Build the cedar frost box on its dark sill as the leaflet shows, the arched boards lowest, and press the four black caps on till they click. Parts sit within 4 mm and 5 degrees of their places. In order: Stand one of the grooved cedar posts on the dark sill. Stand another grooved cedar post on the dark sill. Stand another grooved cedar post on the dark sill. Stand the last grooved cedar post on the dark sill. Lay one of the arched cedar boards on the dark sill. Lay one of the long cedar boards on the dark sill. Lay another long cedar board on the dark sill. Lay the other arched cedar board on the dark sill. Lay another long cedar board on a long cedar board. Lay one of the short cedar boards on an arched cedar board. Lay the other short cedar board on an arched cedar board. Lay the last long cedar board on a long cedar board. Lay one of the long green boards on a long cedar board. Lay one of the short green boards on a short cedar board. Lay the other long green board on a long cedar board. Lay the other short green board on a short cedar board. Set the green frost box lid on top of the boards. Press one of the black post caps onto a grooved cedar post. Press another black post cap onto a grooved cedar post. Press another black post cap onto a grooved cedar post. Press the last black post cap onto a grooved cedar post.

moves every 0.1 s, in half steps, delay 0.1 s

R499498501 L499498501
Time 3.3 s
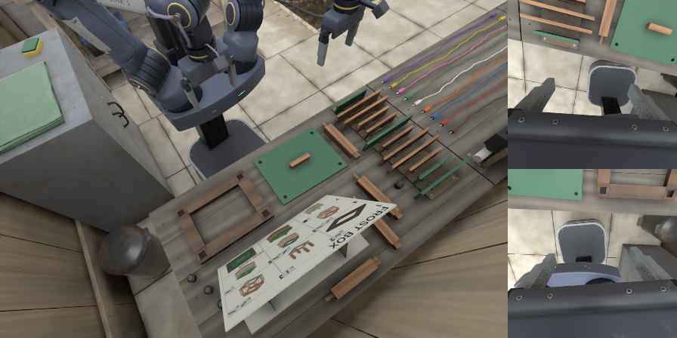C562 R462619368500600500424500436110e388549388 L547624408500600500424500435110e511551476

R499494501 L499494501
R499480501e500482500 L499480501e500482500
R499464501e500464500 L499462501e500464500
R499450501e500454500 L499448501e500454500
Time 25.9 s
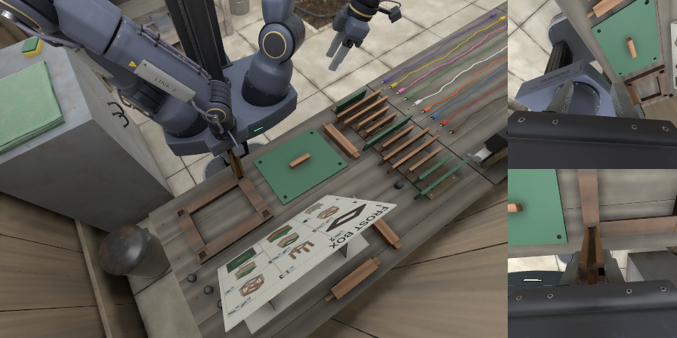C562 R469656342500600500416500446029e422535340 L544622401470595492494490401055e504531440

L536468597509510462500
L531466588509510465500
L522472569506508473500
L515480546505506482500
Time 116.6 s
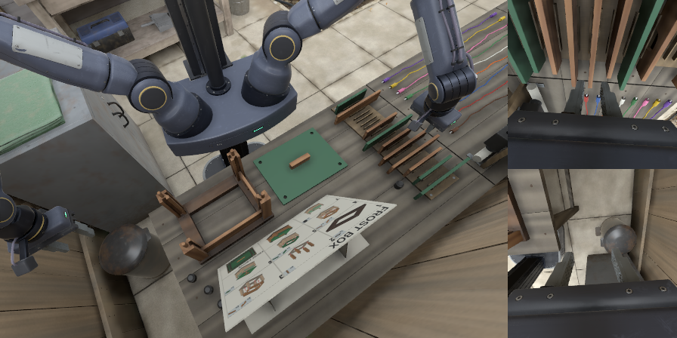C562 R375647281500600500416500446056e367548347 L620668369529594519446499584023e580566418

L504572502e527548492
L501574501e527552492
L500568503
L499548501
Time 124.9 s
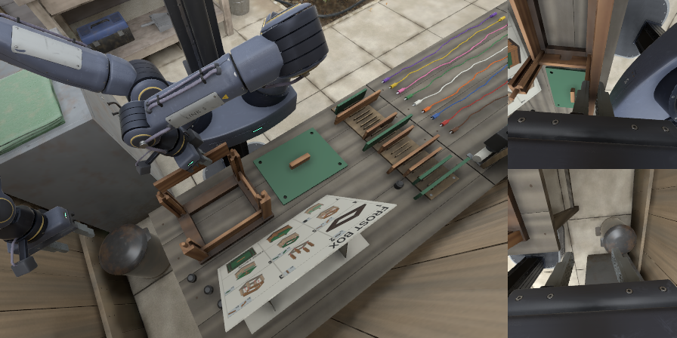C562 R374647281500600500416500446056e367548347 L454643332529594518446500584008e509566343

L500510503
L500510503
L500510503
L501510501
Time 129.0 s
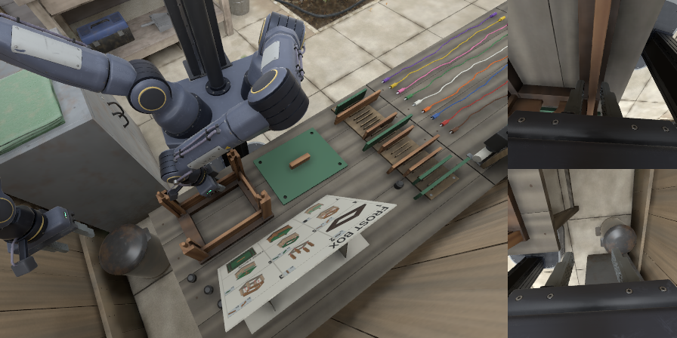C562 R374647281500600500416500446056e367548347 L454684332529594518447500585023e502587333

L501462501
L501432501
L504410499e522456515
L512394492
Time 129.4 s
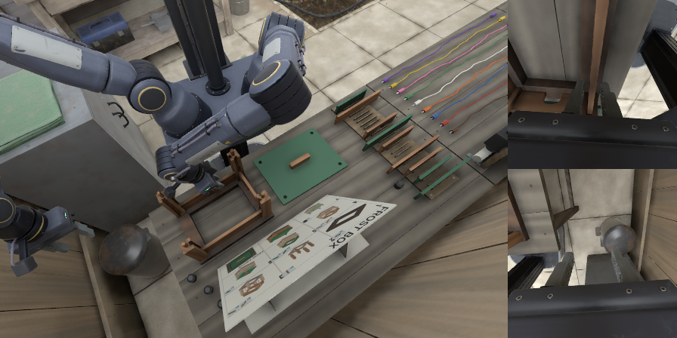C562 R374648281500600500416500446056e367548347 L454677332529594518447500585023e504583334

L525396486500498503500
L544404480
L562414482498500504500
L581428494e582458537
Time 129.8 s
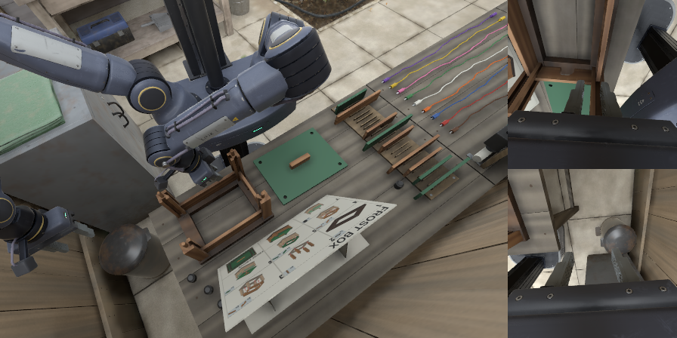C562 R374648281500600500416500446056e367548347 L459656329527595518446500584023e513571340

L593444508497500503500e591462544
L604458520497500503500e595462555
L607470530498500504500e596462565
L608482540498500504500e592468573
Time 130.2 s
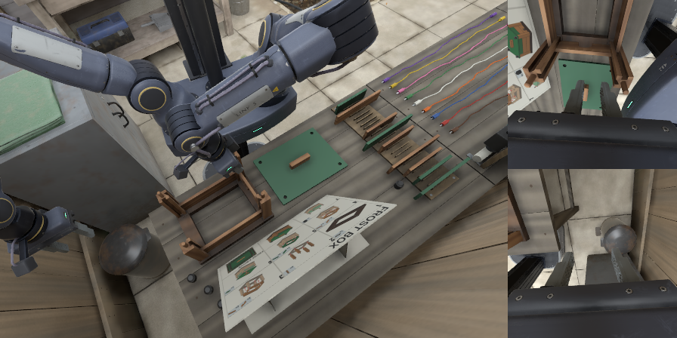C562 R374647281500600500416500446056e367548347 L477644329525596516446500584023e531562349

L608490545e588472580
L608496548499500501500e578474586
L606500549497500503500e570474593
L606506552e563476600
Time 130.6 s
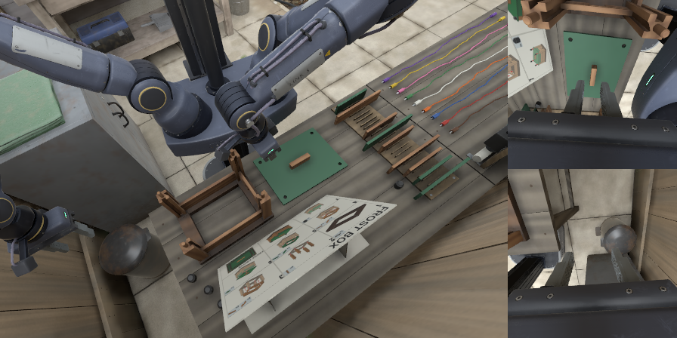C562 R374647281500600500416500446056e367548347 L499641337522596514446500584023e549556365

L603508555500500503500e550478603
L601512555500500503500e538480605
L599514553499500501500e527478608
L601516555499500501500e513478607
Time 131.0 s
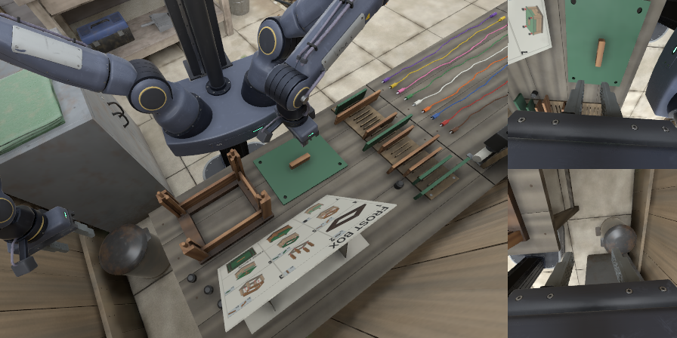C562 R374647281500600500416500446056e367548347 L521643347520597513446499584023e561551387

L599518556499500501500e499476603
L602520559497500503500e486476598
L602522559
L602522559499498501500
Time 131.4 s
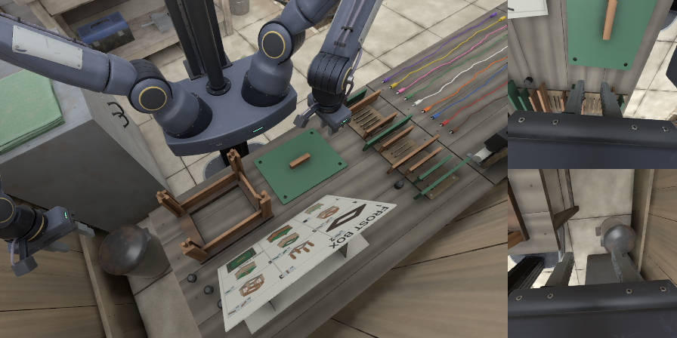C562 R374647281500600500416500446056e367548347 L542647358518598512447500585023e562546409

L598524558500500503500
L599526559497500503500
L596526559497500503500
L596526556e503508533
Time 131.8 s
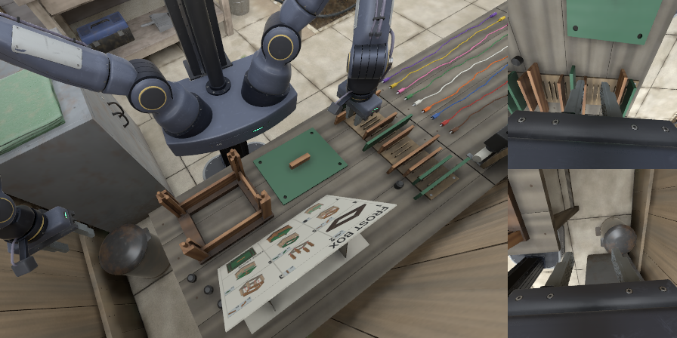C562 R375647281500600500416500446056e367548347 L563652370516598511446499584023e557543422

L599530556499500501500e515518532
L598532555497500503500e524524530
L594532553497500503500e528528528
L583536547497500503500
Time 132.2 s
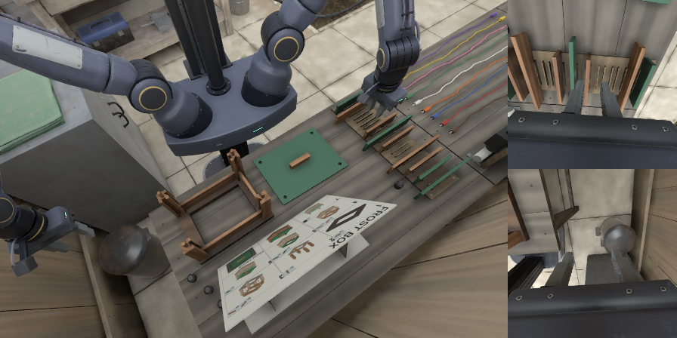C562 R375647281500600500416500446056e367548347 L583658381514599509446499584023e559545428

L565538536497500503500
L543532523
L521522511500500500500
L506512503
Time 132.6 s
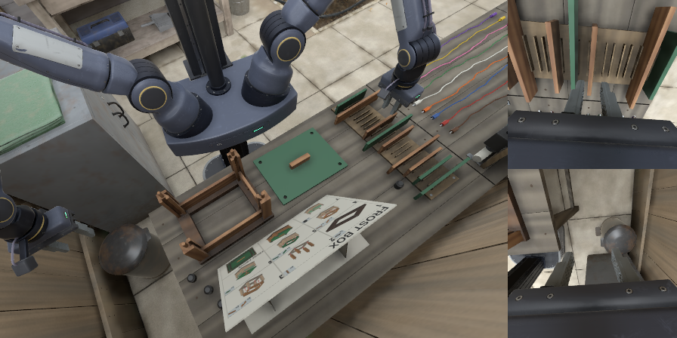C562 R375647281500600500416500446056e367548347 L598666388511599508446500584023e566552433

hold
hold
hold
hold
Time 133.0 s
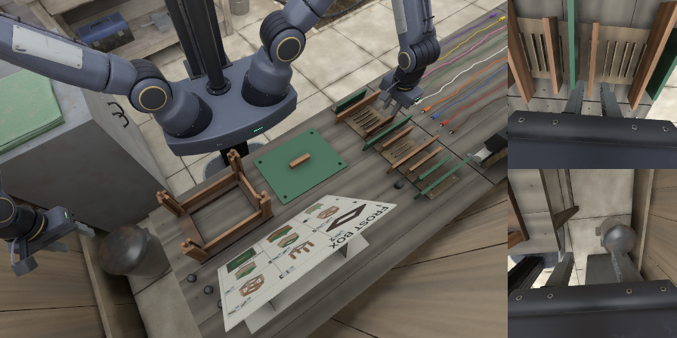C562 R375647281500600500416500446056e367548347 L598668388512599508446499584023e567554433

hold
hold
L499498501
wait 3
L500512500
L501528501
L503550503
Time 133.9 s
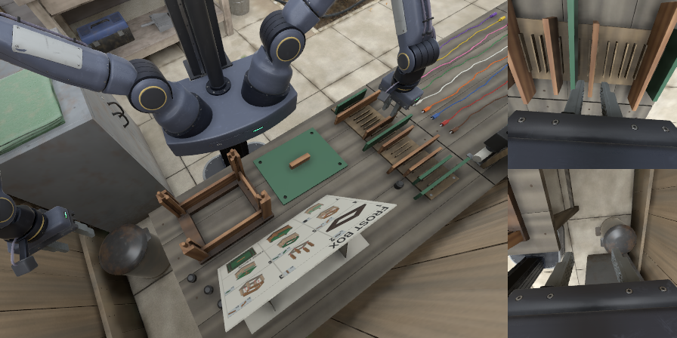C562 R375647281500600500416500446056e367548347 L598669388512599508446499584023e568554432

L503562503
L501564501
L499558501e534542499
L499540501
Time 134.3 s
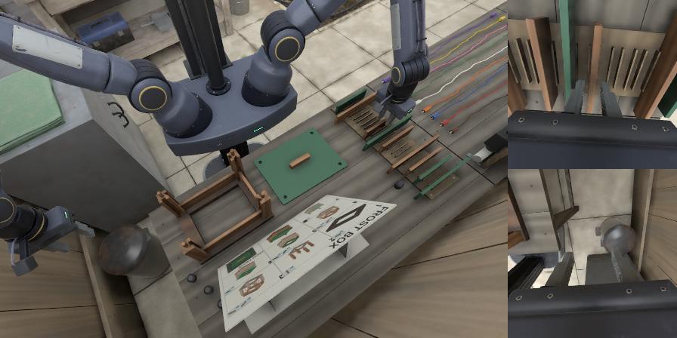C562 R375647281500600500416500446056e367548347 L599682388511599508446499584023e575562431

L500524503
hold
L499502501
hold
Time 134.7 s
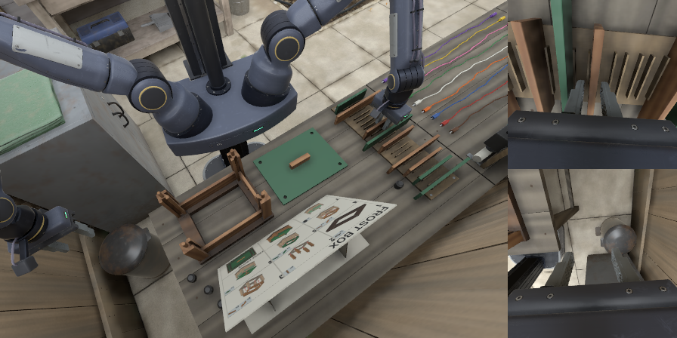C562 R375647281500600500416500446056e367548347 L599686388512599508446499584023e578567430

L499498501497500500477
hold
L500498503500500500500
hold
L499500501
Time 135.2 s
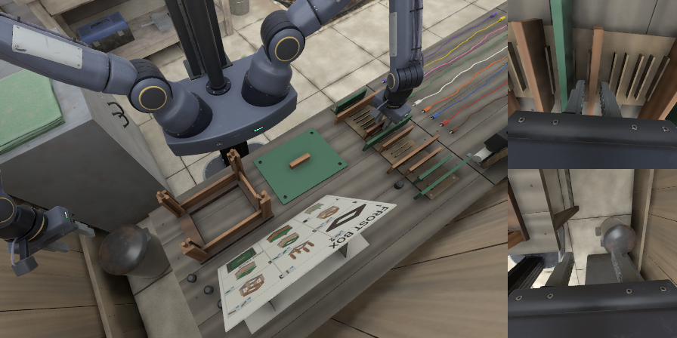C562 R375647281500600500416500446056e367548347 L599686388512599507446500584015e578567431

L499500501
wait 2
L499484501
L499464501
L492434497500504500500
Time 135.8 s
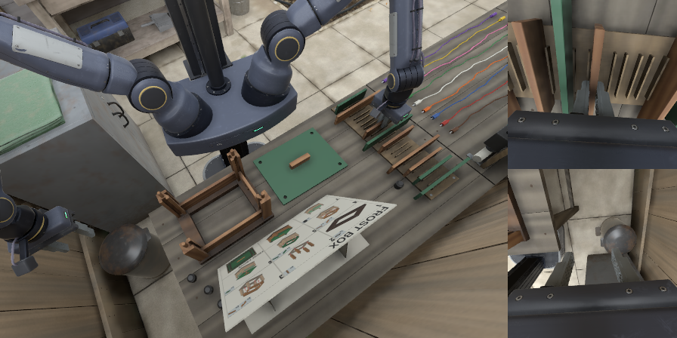C562 R375647281500600500416500446056e367548347 L599686388511599507446500584008e578566431

L481418493500508500500
L461412481500518500500
L442416471500526500500
L426430462500530500500e442446493
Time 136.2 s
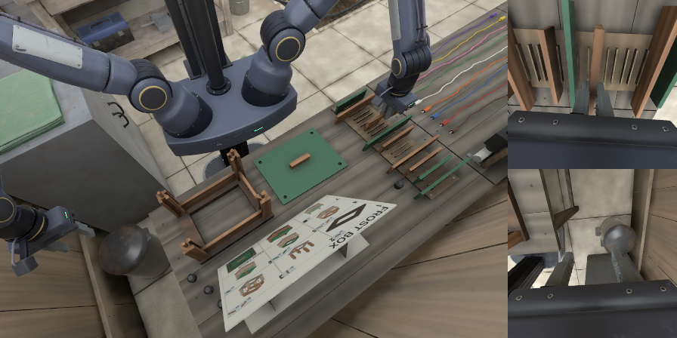C562 R375647281500600500416500446056e367548347 L595670386512599507452500588008e568554431

L415438456499530501500e445454490
L409446453500530503500e451460485
L406450450500528503500e456464481
L404456447500528500500e464474481
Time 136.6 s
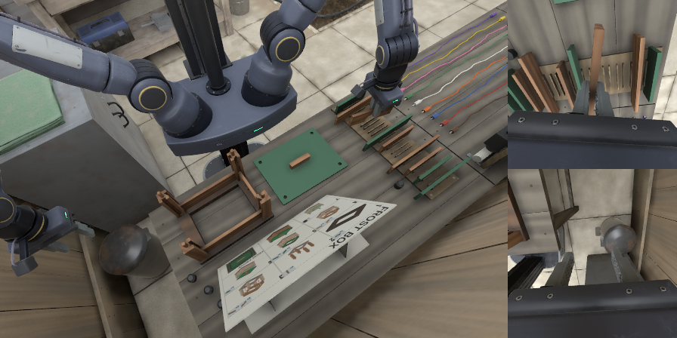C562 R375647281500600500416500446056e367548347 L578657378513599504471500596008e556543429

L405460445500526500500e477482483
L406464447499524501500e492492483
L404464444500524503500e508500479
L402468445500524503500e526512469
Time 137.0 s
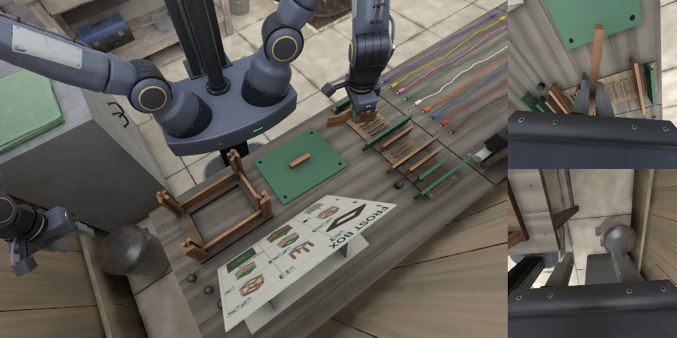C562 R374647281500600500416500446056e367548347 L558648367514599501490500600008e550539425

L402470442499524501500e541522455
L402474442499522501500
L404476444500522500500
L402476442500522500500
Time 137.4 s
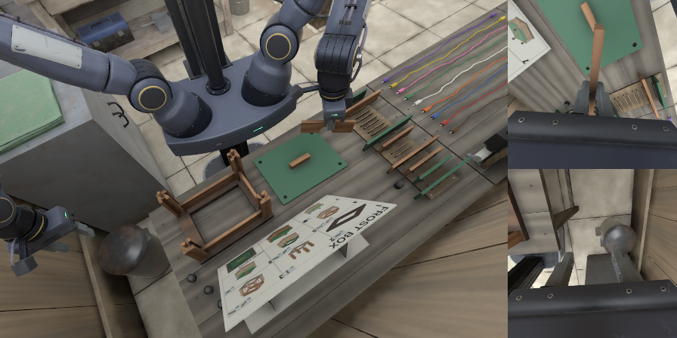C562 R374647281500600500416500446056e367548347 L538642355514599499507500600008e557542416

L401476441500522500500
L401478441499522501500
L400480442499524501500e492530386
L401480444499524501500e479530387
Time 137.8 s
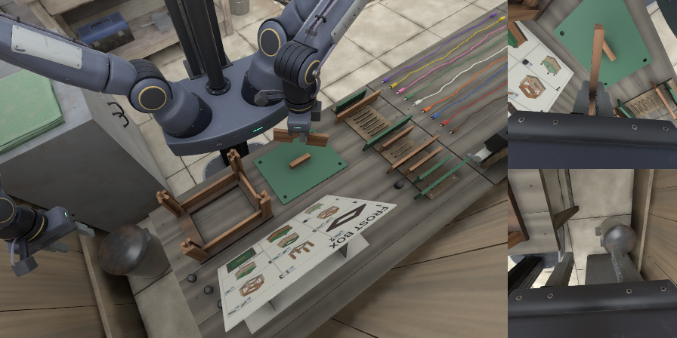C562 R375647281500600500416500446056e367548347 L517637343514599497523500597008e561548394

L402482442500522500500e463526393
L402484442500522500500e452524398
L402484442499522501500e443526406
L402484442499524501500
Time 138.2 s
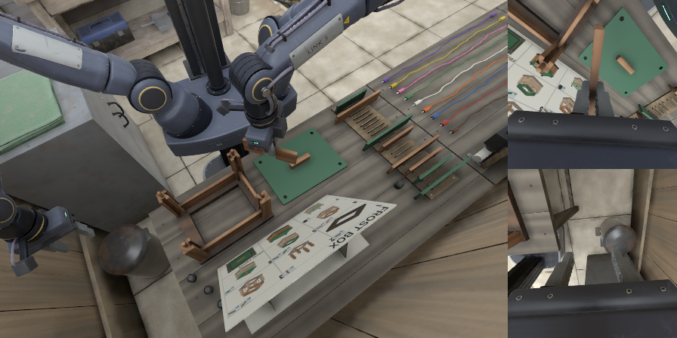C562 R374648281500600500416500446056e367548347 L496634331513599495538499592008e553554372

L401486441499524501500
L401488441499526501500
L402490442499526501500e420530432
L404492444499526501500e418534439
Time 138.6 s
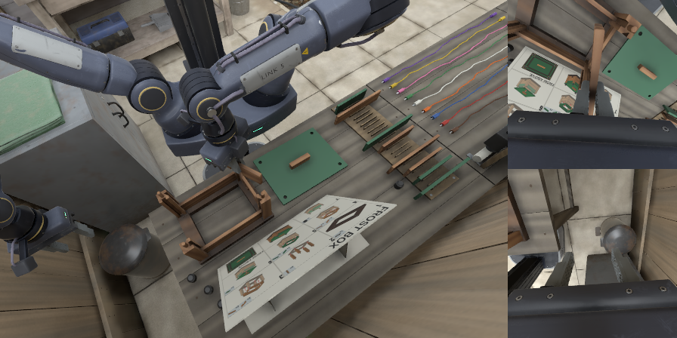C562 R374647281500600500416500446056e367548347 L475631318512599493554499584008e538559355

L401492441499528501500e409534444
L403494440499530501500e408534454
L400496440499534501500e402536459
L407504441499532501500e404540468
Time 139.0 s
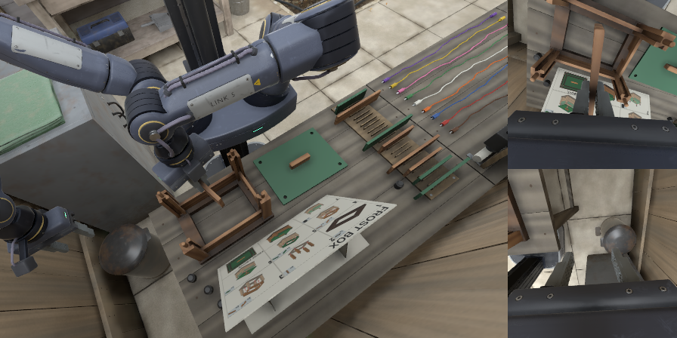C562 R374647281500600500416500446056e367548347 L454629306510599491570499572008e520566344

L414512446499530501500e405542475
L430522455499522501500e422542482
L449530468497514500500
L474528483
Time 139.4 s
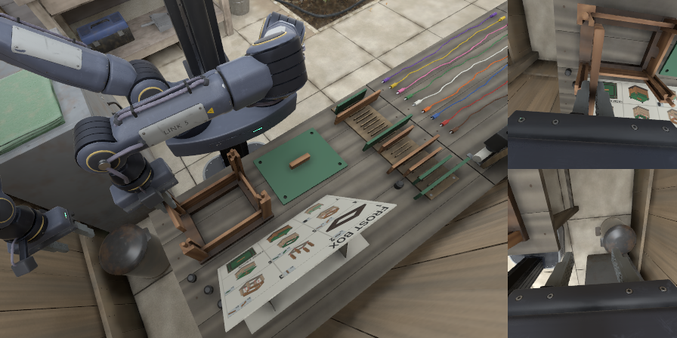C562 R374648281500600500416500446056e367548347 L436632295508599490583499556008e500574338

L492522494
L500510500
hold
hold
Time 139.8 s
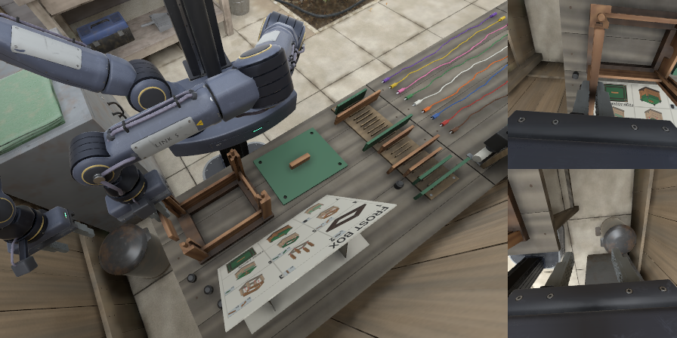C562 R374647281500600500416500446056e367548347 L432637292508599489584500554008e496577337

hold
hold
hold
L504498504
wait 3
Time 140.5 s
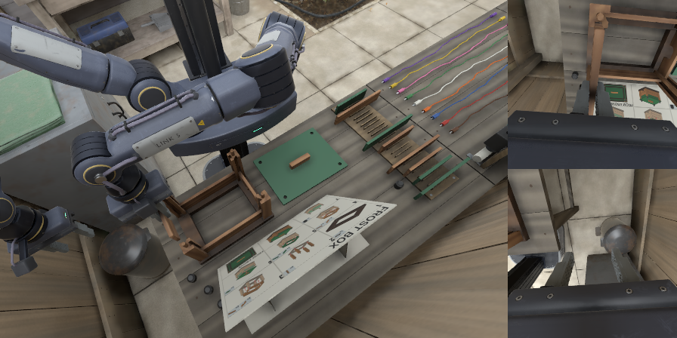C562 R374647281500600500416500446056e367548347 L433637292508599489584500554008e497577337

hold
L503498503
L506498503499500501500
L506502503
L503506503
L503510503
